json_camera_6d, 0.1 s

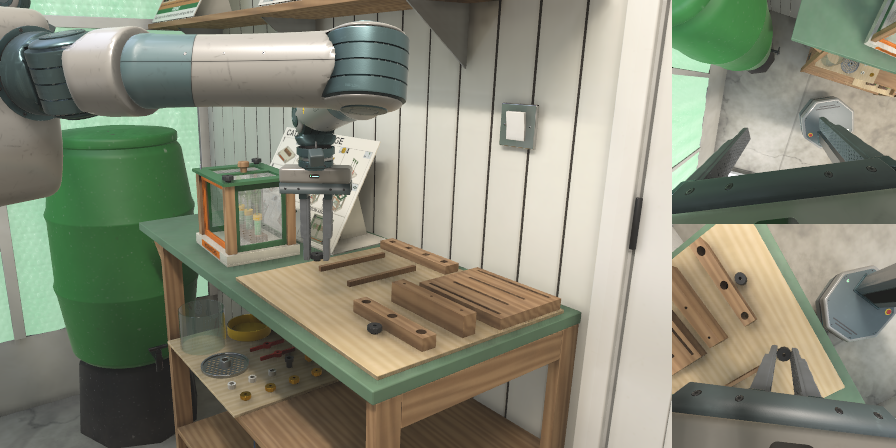R -36 55 1124, 0 97 25, -99 -2 10, 25. L -771 -282 1471, 0 96 26, 86 14 -50, 128. Base. Camera 456, 0 -96 -26
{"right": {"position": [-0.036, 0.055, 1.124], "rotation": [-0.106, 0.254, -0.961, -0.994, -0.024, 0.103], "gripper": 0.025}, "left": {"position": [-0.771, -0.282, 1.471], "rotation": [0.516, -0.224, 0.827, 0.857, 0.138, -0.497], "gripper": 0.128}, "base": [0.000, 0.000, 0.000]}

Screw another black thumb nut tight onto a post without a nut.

{"right": {"position": [-0.071, 0.008, 1.167], "rotation": [0.324, 0.241, -0.915, -0.946, 0.089, -0.312], "gripper": 0.000}, "left": {"position": [-0.771, -0.283, 1.470], "rotation": [0.516, -0.226, 0.827, 0.857, 0.138, -0.497], "gripper": 0.128}, "base": [0.000, 0.000, 0.000]}
